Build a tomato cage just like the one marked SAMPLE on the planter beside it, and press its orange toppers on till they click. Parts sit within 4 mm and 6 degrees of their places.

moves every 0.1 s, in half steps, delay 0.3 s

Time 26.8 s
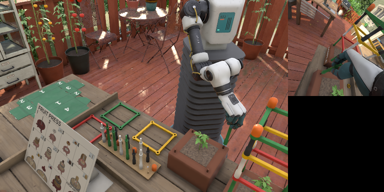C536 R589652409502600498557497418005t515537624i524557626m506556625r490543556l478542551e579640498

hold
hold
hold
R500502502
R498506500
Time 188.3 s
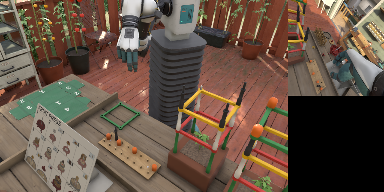C536 R486597437500600500492500400028t515525625i524568625m507568625r490540566l479539560e494609511

hold
hold
hold
hold
hold
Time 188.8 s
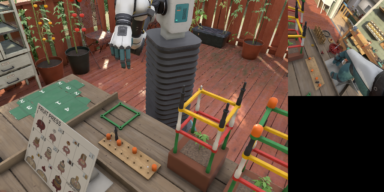C536 R485597438500600500492500400028t515525625i524568625m507568625r490540566l479539560e490609514

hold
hold
hold
hold
hold
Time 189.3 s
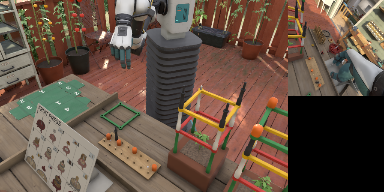C536 R484597438500600500492500400028t515525625i524568625m507568625r490540566l479539560e489609514

R496518506500498500500
R489542507
R481576510500496500500
R477594510500494500500
R475612512500492500500
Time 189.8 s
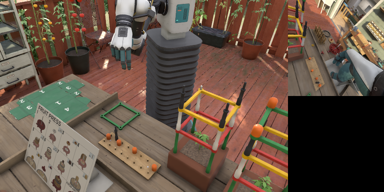C536 R483602439500600500493500400028t515525625i524568625m507568625r490540566l479539560e487611516

R475616512500492500500
R475618514500494500500
R475618512500494500500
R473618512498494500500
R473618512498492500500
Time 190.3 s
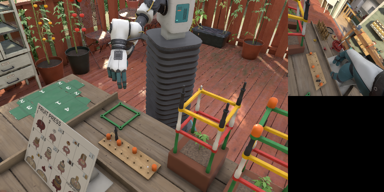C536 R477627441500600500498500400027t515525625i524568625m507568625r490540566l479539560e472623531

R473618512500492500500
R473618512500492500500
R473618510500494500500
R475616510498494500500
R479610510498494500500
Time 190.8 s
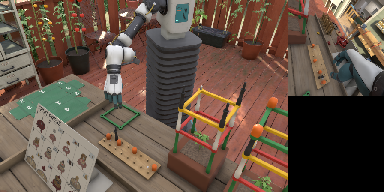C536 R470656443500600500504500400027t515525625i524568625m507568625r490540566l479539560e464629544

R485596507
R493582507500498500500
R498570504
R502562502
R502558502
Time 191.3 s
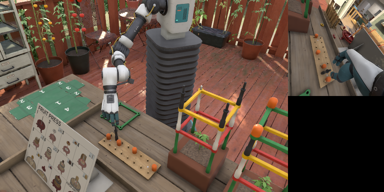C536 R465684445500600500508500400027t515525625i524568625m507568625r490540566l479539560e467636549

R502550502
R502542502
R500524502
R500510502
hold
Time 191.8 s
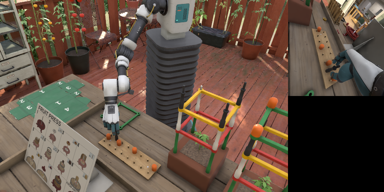C536 R465696445500600500508500400027t515525625i524568625m507568625r490540566l479539560e473639548

R502496502
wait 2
R500496500t500506500i499495500m500495500
R500496498
Rt500506500i500495500m500495500
Rt500505500i500495500m500495500
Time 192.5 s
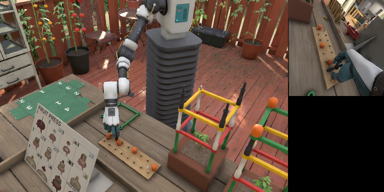C536 R465698444500600500508500400022t515528625i524566625m507565625r490540566l479539560e474640547

Rt500505500i500495500m500495500
Rt500505500i500495500m500495500
Rt500505500i500494500m500495500
Rt500501500i500494500m499500500
Rt500504498i500498499m499498499
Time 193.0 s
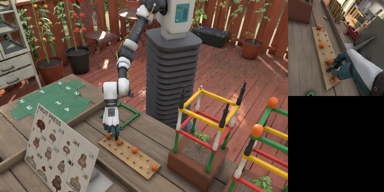C536 R465698444500600500508500400009t515535625i524559626m507559625r490540566l479539560e474639547

R500494502t501510497i499498498m499497498r500500499l500500499
R500480502t502512496i499498498m500496498r500500497l501500497
R502460502t501510497
R508440501i499495498m500496498r500500497l501501497
R516430501m500495498r500500497l501501497
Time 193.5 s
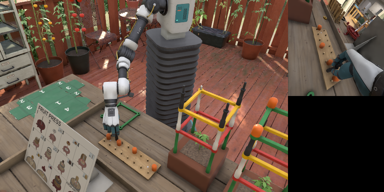C536 R465696444500600500508500400006t515537624i524558625m506558625r490540564l479539558e474639547

R536422499
R558416497i499495499r500500497l500500498
R580410494l500500498
R590408493t501510497m500495498r500501497l500500498
R594408492t501511497i498494498m500494498l500501498
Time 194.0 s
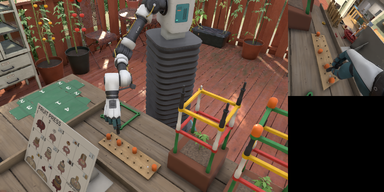C536 R472679443500600500508500400006t515537624i524557625m506558625r490540560l479540554e470638548

R594408492498500500500t501512496
R592410491r500501499
R592410493m499494497l500501499
R594408492
R594408492t501511496r499501499
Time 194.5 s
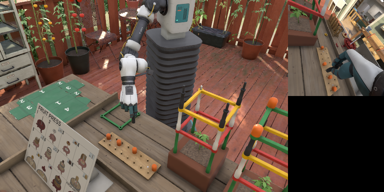C536 R492660441500600499508499400005t515537624i524557626m507558626r490541557l479541552e482640541

R594410492
R592410493
R592408495498498500500
R592408495
R594408494
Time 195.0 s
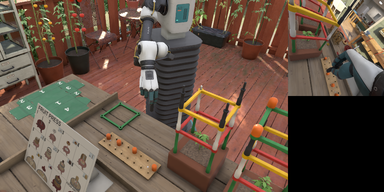C536 R516637439500600499508499400005t515537624i523557626m506557625r490542556l478542551e506636529

R592410493
R592408493
R592410493
R592410495498500500500
R592412495
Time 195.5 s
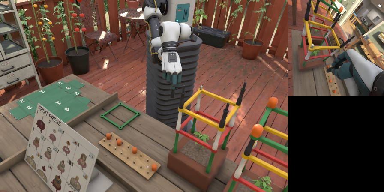C536 R536618437500600498509498400005t515537624i523557626m506557625r490542556l478542551e529623520

R588426495
R580448496
R554486498
R526518500
R506524502
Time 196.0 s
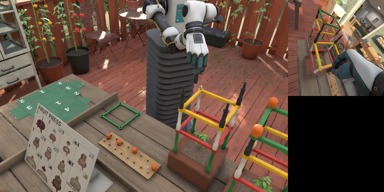C536 R557600435500600497509497400005t515537624i523557626m506557625r490542556l478542551e546606517

R500512502498500498500
hold
hold
Rt500511497r500501499
hold
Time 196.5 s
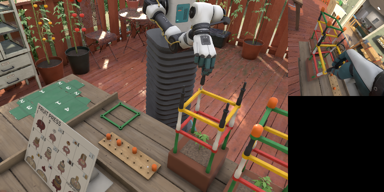C536 R560604434500600497509497400005t515537624i523557626m506557625r490542556l478542551e548608518

hold
hold
R500500506498500500500
R501506508494500500500
R500508506
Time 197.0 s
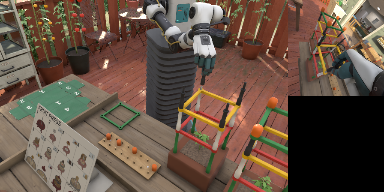C536 R560604434500600497509497400005t515537625i523557626m506557625r490543556l478542551e548608518

R500506504
R500506504
R502512504
R502514504
R502514502
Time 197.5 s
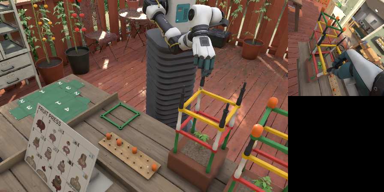C536 R560606435500600494509494401005t515537625i523557626m506557625r490543556l478542551e548611520

R502514502
R502512502
R500508504
hold
hold
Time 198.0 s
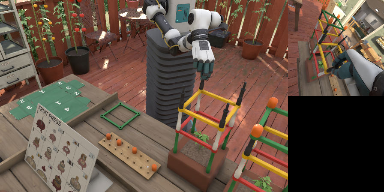C536 R560610434500600494509494401005t515537625i523557626m506557625r490543556l478542551e548614521

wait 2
Rt500505498i500497499m500497499
Rt500499500i500499500m500499500
Rt500498500i500502500m500502500
Rt500496500i500505500m500505500
Rt500490500i500511500m500511500r500499502l500499501
Rt500489500i500512500m500512500r500498506l501497503
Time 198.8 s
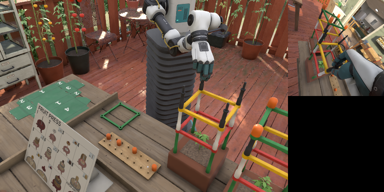C536 R560610434500600494509494401008t515535625i524558626m506558625r490543556l478542551e548614521

Rt500492500i500507500m500507500r500499504l501498505
R502496504t500497500
Rr500499505l500500502
Rr500499505l500500502
R502484502
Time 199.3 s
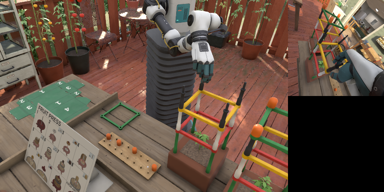C536 R560611435500600494509494401031t515524625i524570626m506570625r490541560l479539555e548614521

R502464502r500500502l500500502
R502444502
R500432504l501500502
R496428504500502500500
R487428507
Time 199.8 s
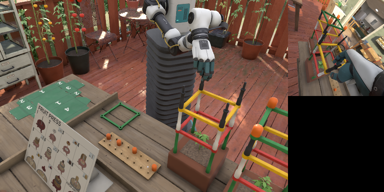C536 R560604434500600494509494401031t515524625i524570626m506570625r490540566l478539558e548611520

R465458511500506498500
R435506515500512498500
R413550519502516500500
R403568520502518500500
R405572520502516500500
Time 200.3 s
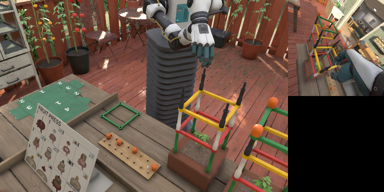C536 R551597436501600494503494400031t515524625i524570626m506570625r490540566l479539559e545606516

R407572521500516500500
R407572521502516502500
R407570521502518500500
R407572521502518500500
R408572523502518500500
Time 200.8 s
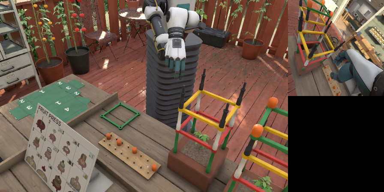C536 R530613440500600495491495401031t515524625i524570626m506570625r490540566l479539559e529624520

R410574529502516500500
R415574535500516500500
R421578544500518500500
R428578554502518500500
R437580563502518500500
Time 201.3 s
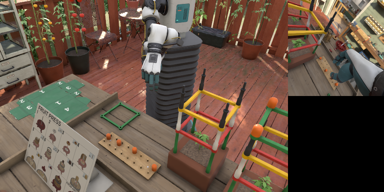C536 R508631446500600496477497403031t515524625i524570626m506570625r490540566l479539559e507637529

R443578571502518500500
R452578578502518500500
R461576585502518500500
R469574589502518500500
R473572594502518500500
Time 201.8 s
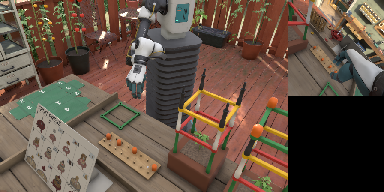C536 R493651461500600498462498407031t515524625i524570626m506570625r490540566l479539559e484646550

R475572594502516500500
R477574594502516500500
R477572594502516500500
R477572594502518500500
R477574594502518502500
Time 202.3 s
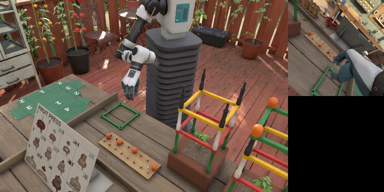C536 R485671485500600499448499414031t515524625i524570626m506570625r490540566l479539559e468647575

R477574592502516500500
R480574582502514500500
R485576565502512500500
R491574543
R498560520
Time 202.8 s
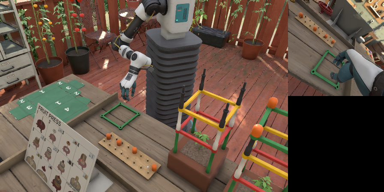C536 R479689506500600500437500422031t515524625i524570626m506570625r490540566l479539559e462643598

R500540506
R502520500500502500500
hold
hold
hold
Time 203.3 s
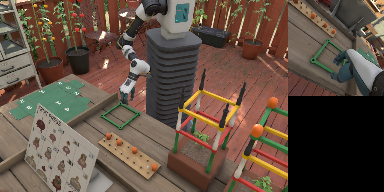C536 R478700511500600500435500424031t515524625i524570626m506570625r490540566l479539559e469646606

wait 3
R504498496
hold
hold
R502498498
hold
hold
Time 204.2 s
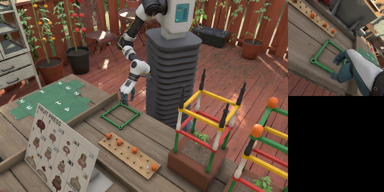C536 R478700510500600500435500424031t515524625i524570626m506570625r490540566l479539559e469646606

R502514498
R500530498500498502500
R500544498
R502546498
R502542500
R502534500
R502520500500500500500
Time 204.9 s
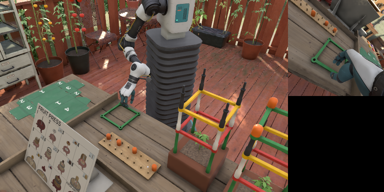C536 R478708510499600500436500423031t515524625i524570626m506570625r490540566l479539559e473649606

hold
hold
Rt501500500
hold
hold
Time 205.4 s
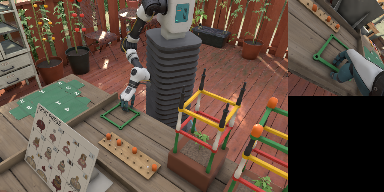C536 R478712510500600500436500423030t514524625i524570626m506570625r490540566l479539559e476650606

Rt501506500i500494500m501495500
hold
Ri500494500m500495500
Rt500506500i500494500m500495500
Rt500506500i500494500m500495500
Rt500506500i500494500m500495500
Rt500507499i500494500m500495500
